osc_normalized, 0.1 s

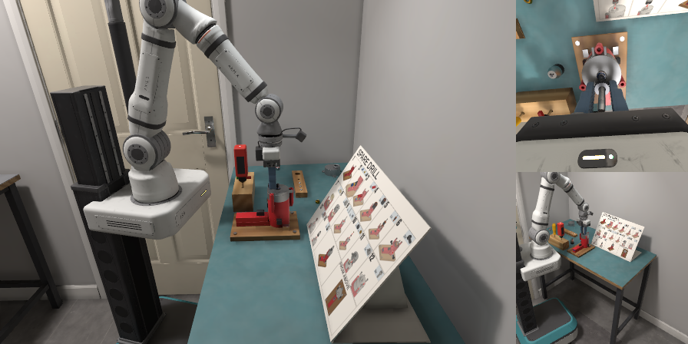R 448 36 159, 1 -1 -100, 25 -97 1, 24. Camera 667 -790 564, -28 88 -39, 96 28 -5

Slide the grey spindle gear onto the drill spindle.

[0.000, 0.000, -0.004, 0.000, 0.000, 0.007, 0.71]
